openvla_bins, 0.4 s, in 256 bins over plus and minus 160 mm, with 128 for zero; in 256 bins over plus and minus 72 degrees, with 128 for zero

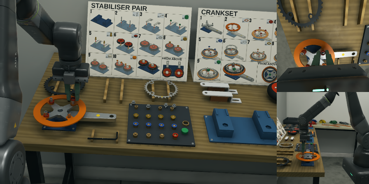R -218 15 1112, -6 82 57, 100 5 2, 17. Base. Camera 737, 5 -82 -57

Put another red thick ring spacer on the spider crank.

127 138 135 128 128 128 28 128 128 128
